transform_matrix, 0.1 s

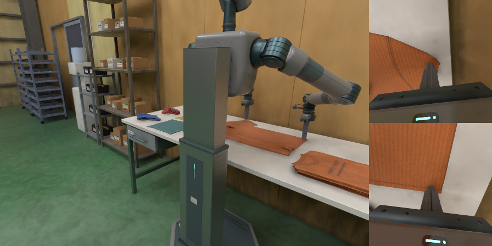R 633 -242 826, 0 0 -100, 100 2 0, 1. L 747 270 833, -1 0 -100, 100 2 -1, 0. Base. Camera -895 -688 1356, 65 70 -30, 73 -69 -1
right matrix: -0.023 1.000 -0.004 0.633 1.000 0.023 -0.004 -0.242 -0.003 -0.004 -1.000 0.826; gripper: 0.001
left matrix: -0.022 1.000 -0.006 0.747 1.000 0.022 -0.002 0.270 -0.002 -0.006 -1.000 0.833; gripper: 0.000
base: 0.000 0.000 0.000

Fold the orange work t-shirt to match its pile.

right matrix: -0.023 1.000 -0.004 0.634 1.000 0.023 -0.003 -0.242 -0.003 -0.004 -1.000 0.827; gripper: 0.005
left matrix: -0.023 1.000 -0.005 0.747 1.000 0.023 -0.002 0.269 -0.002 -0.005 -1.000 0.832
